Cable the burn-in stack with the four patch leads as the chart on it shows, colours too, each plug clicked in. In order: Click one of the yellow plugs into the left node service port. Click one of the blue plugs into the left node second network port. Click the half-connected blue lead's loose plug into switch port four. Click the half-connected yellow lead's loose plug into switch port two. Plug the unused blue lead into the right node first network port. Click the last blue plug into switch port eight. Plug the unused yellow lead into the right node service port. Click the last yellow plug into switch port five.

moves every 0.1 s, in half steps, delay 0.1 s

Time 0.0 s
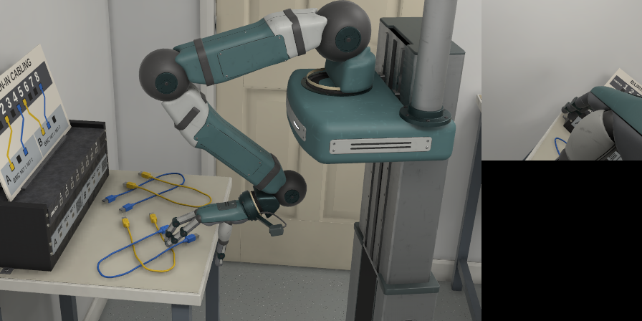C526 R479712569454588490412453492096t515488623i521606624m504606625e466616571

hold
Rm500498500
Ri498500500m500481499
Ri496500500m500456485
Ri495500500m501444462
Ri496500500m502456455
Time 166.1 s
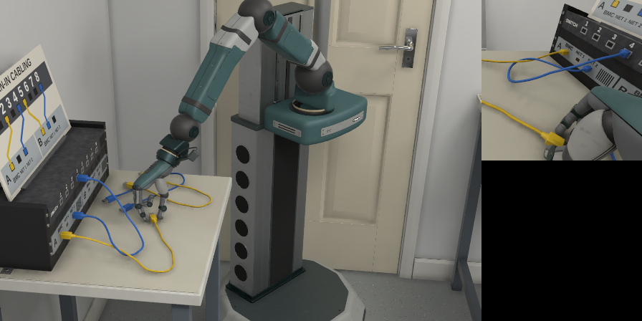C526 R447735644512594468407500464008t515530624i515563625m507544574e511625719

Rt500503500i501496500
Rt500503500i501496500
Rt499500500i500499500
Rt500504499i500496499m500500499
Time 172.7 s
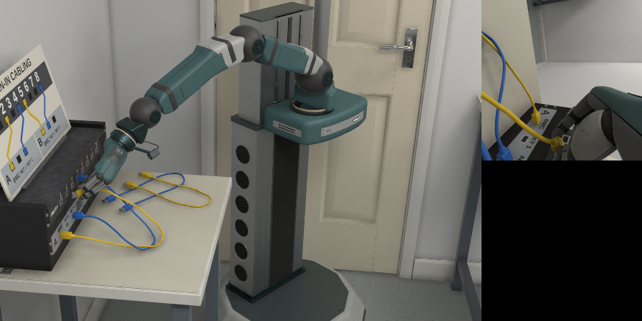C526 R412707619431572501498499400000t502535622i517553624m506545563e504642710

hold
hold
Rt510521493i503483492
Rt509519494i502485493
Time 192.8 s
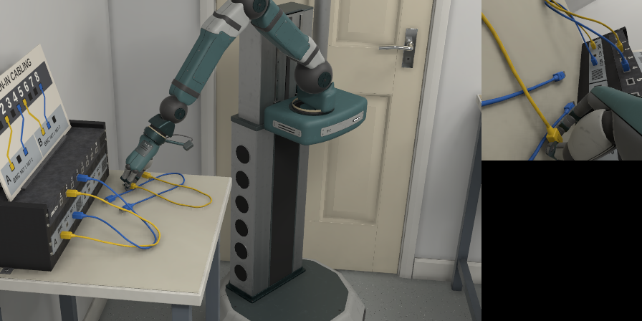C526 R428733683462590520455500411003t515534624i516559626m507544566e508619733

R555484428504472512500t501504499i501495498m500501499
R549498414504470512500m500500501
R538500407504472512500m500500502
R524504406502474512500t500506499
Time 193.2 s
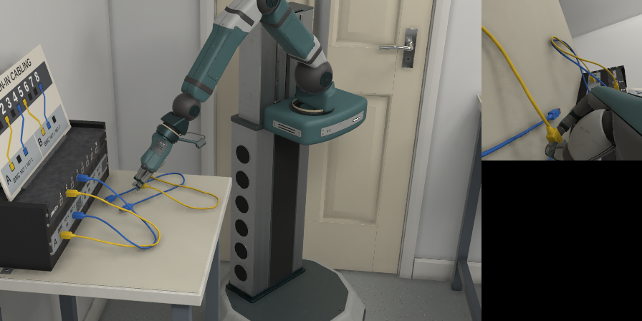C526 R437727671453587515469500405004t515533624i516559625m507544564e515616730

R513508408502478512500
R509516421500480510500
R507524438501486507500i501493498
R505532465501492504500t501508498i501492498m500500499
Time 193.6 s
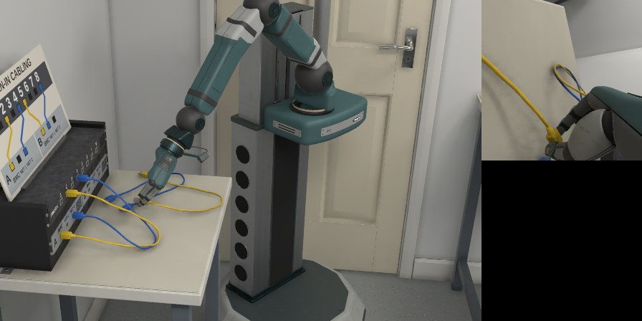C526 R441729650443582507489501401004t515533625i516559625m507544566e514622721

R504534486t501505499i501494499
R503522497m499500500
Rm500500501
Rm500500502
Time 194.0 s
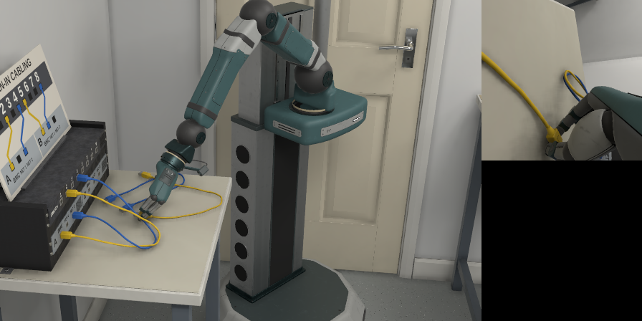C526 R441735645441581505493501400004t515533625i516559626m507544565e512627717

hold
Rt500504499i500496499
R500500500t500501500i500499500m500500499
Rt500499500i500501500
Rt500497500i500503500
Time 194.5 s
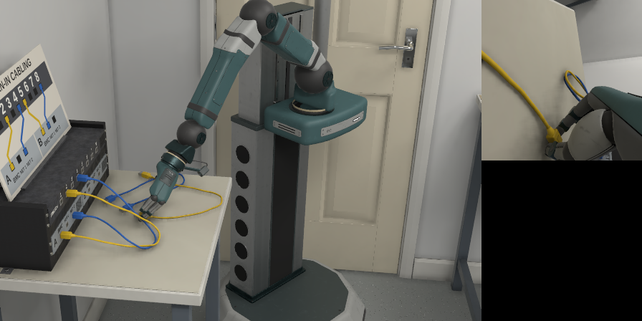C526 R441735645441581505493501400004t515533625i516559626m507544567e512627717

Rt500495500i499505500
Rt500494499i499507499m500499503
Rt500497499m500498504
Rt500500499i500502500m500498504
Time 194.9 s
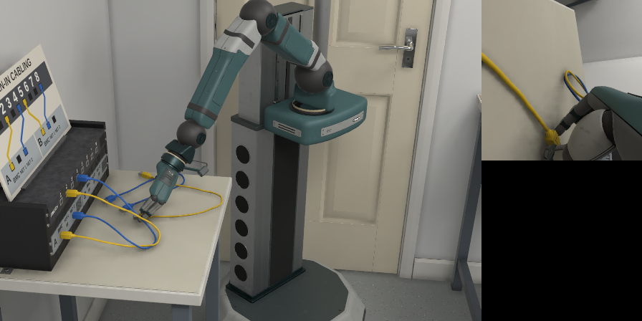C526 R441735645441581505493501400009t515529625i516563626m507544566e512627717

Rt500501500m500499504
Ri500499500
hold
Rm499501502
R500498500
R504488499
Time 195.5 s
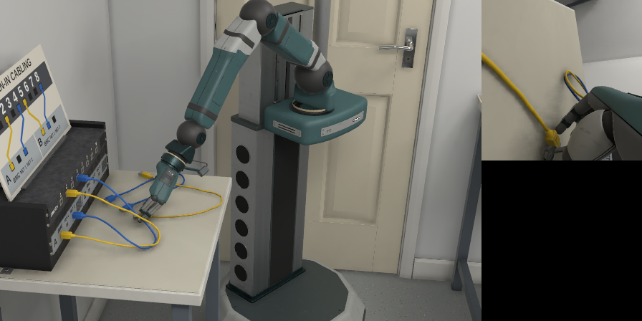C526 R441735645441581505493501400011t515528624i515566625m507542572e512627717

R510472500500498500500m500501501
R516450500m500501501
R517428499500498500500
R516408497
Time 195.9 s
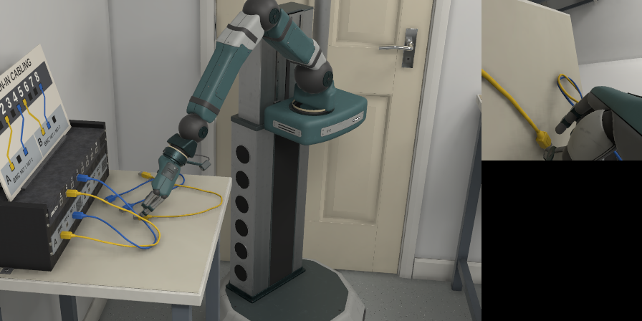C526 R443729645441581504494501400012t515528624i515566625m506543573e515623719

R510400500497502497500m500500501
R498412507492516486500
R486436514486530476500
R477460519482540468500
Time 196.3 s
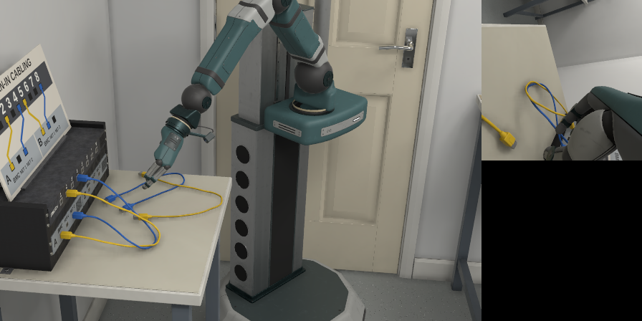C526 R445709646445583504489498401012t515528624i515566625m506543574e522614727

R474476521480544465500
R474484521478546466500
R475486523478546466500
R475486523479546468500
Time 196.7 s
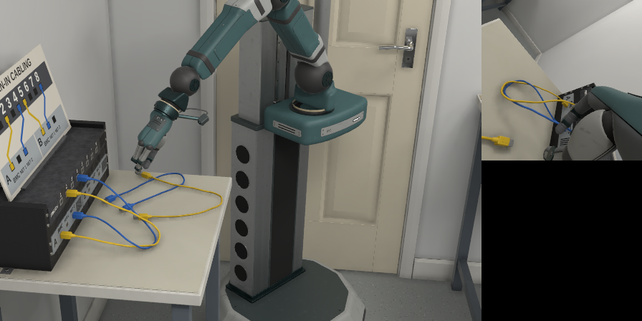C526 R441703650469595505457490410012t515528624i515566625m506543574e521612730

R475486523478548469500
R476486524478548469500
R476486527479548471500
R476488527479548471500
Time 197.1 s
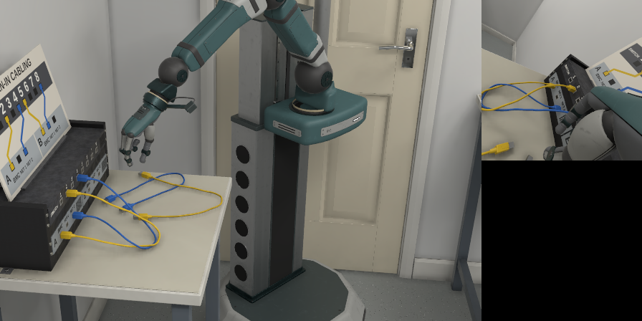C526 R437700654494600495426492433012t515528624i515566625m506543574e519613732

R479490525479546474500
R487494516487528484500
R495496507496510495500
hold
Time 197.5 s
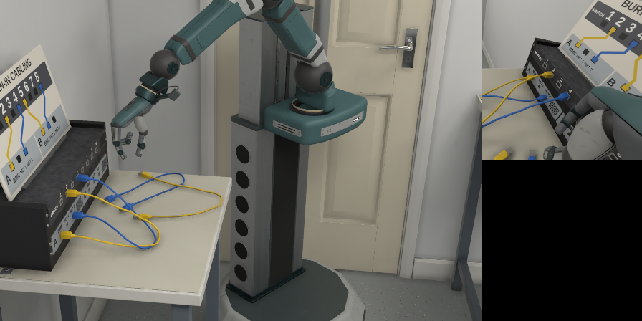C526 R434698658508598482409500459012t515528624i515566625m506543574e518613734

hold
hold
B502500498
B507500495
B512500490
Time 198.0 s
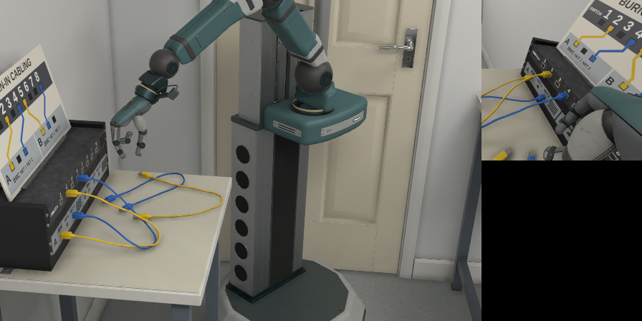C526 R433698658508598481408500460012t515528624i515566625m506543574e518612734

B516500486
B521500482
B526499478
R502500499 B530499474
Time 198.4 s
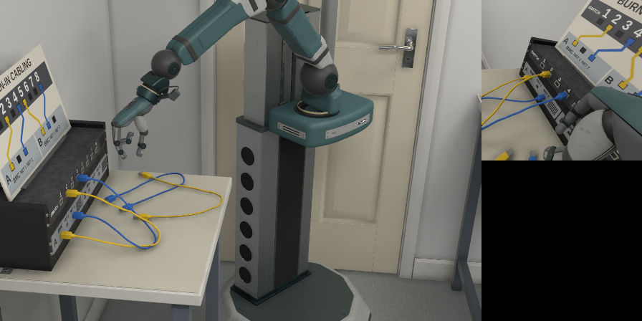C526 R434698658508598481407500463012t515528624i515566625m506543574e521612730

B534499472
B538499469
R500500500 B542498465
B546498463
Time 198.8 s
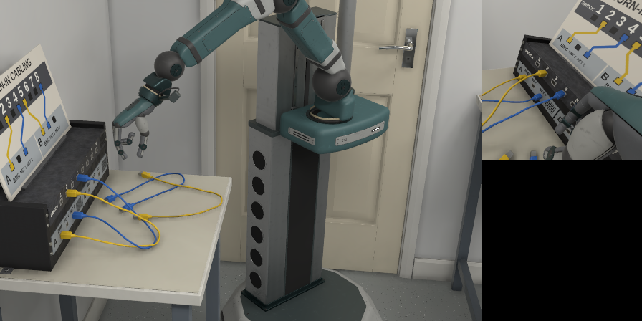C526 R434698657506598480404500472012t515528624i515566625m506543574e527612721

B550498462
R500500500 B554498459
B557498455
B560497452
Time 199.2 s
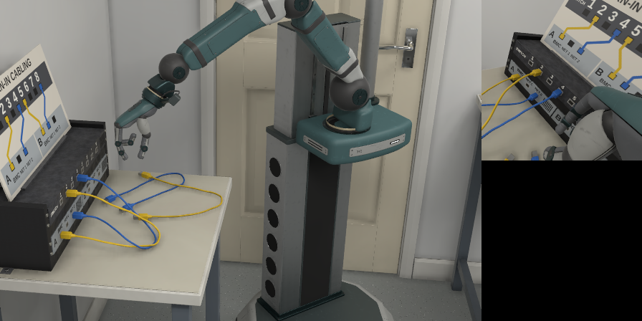C526 R435698655503598480401500483012t515528624i515566625m506543574e535612708

B562497450
B565497449
B567496447
B569496444
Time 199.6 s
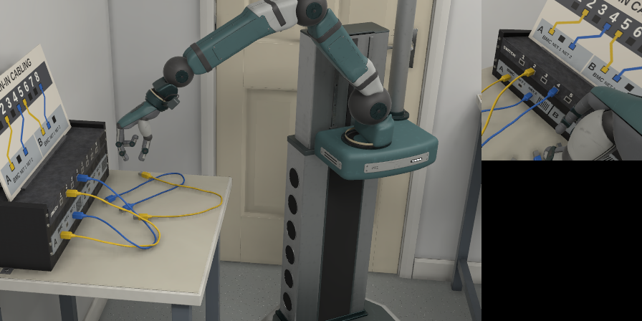C526 R436698653500598480400500499012t515528624i515566625m506543574e543612690

B570496445
B572496444
B573496443
B574496442
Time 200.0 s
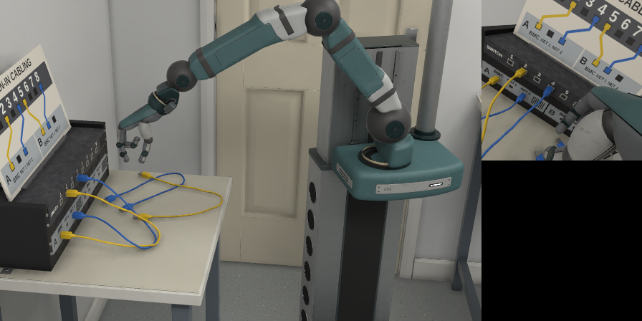C526 R437698650497598480401500516012t515528624i515566625m506543574e548612668

B574495441
B574495441
B575496442
B574496444
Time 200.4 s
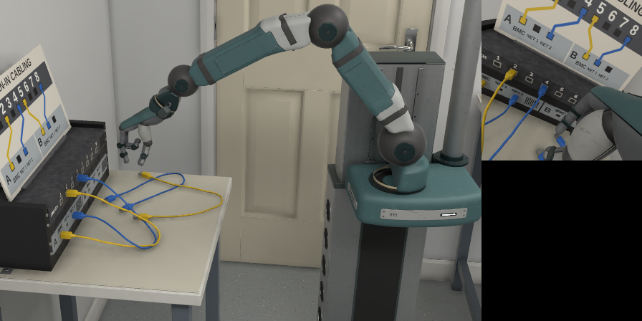C526 R437698648493598481405500532012t515528624i515566625m506543574e549612644

B573495442
B571496443
B571496445
B569496446
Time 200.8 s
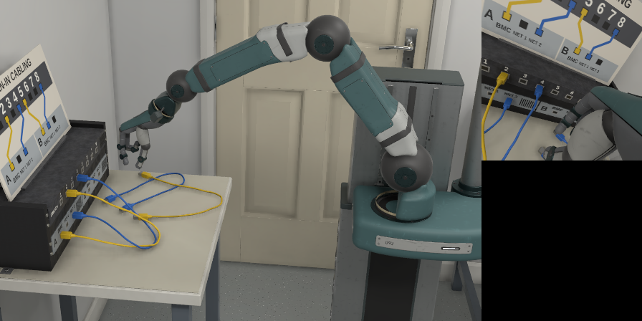C526 R436698645490598482414500550012t515528624i515566625m506543574e547612621

B567496447
B564496450
B562496451
B559497455
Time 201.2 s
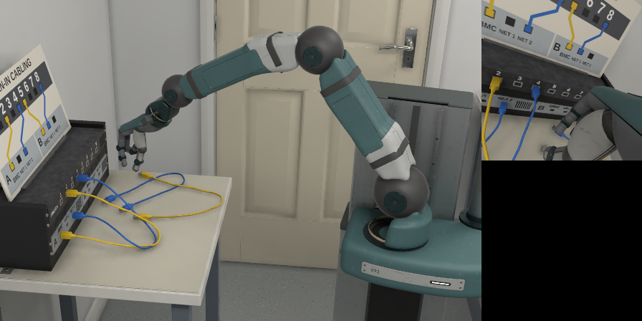C526 R435698642487598484422500562012t515528624i515566625m506543574e540612600

B557497458
B553497460
B549498463
B546498467
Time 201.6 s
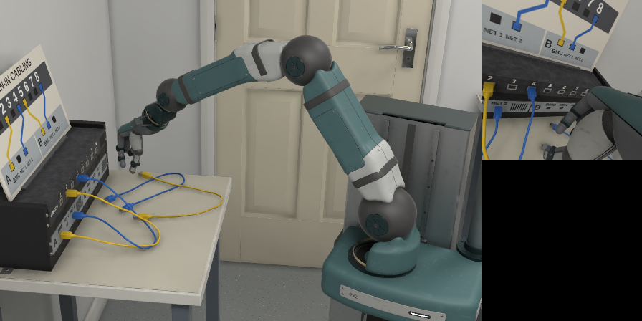C526 R434698640485598487433500574012t515528624i515566625m506543574e532612584

B542498469
B538498472
B533499478
R500500500 B530499482
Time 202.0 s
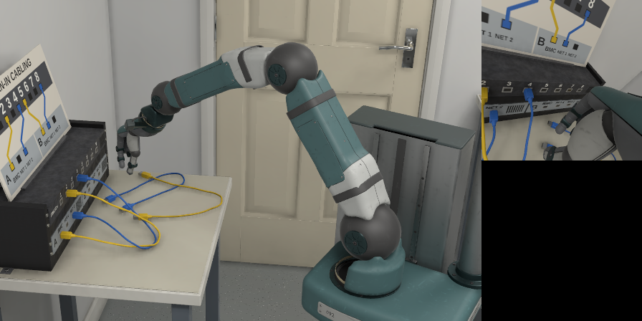C526 R433698639484598488442500581012t515528624i515566625m506543574e525612573

B525499484
B521499487
R500500500 B516500491
B511500494
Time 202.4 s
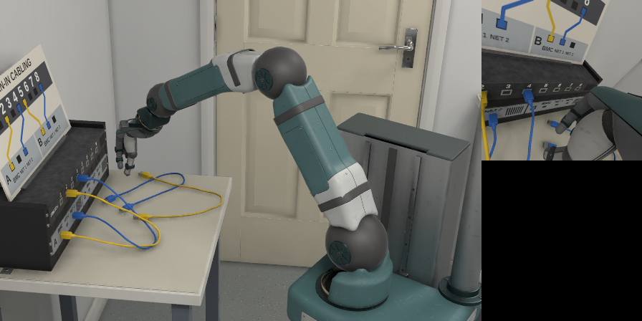C526 R432698638483598489447500585012t515528624i515566625m506543574e519612566

B506500496
hold
hold
hold
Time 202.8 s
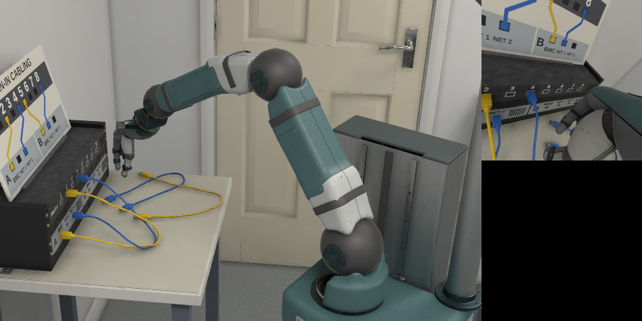C526 R431698636483598489447500585012t515528624i515566625m506543574e518612564

R500500500
hold
hold
hold
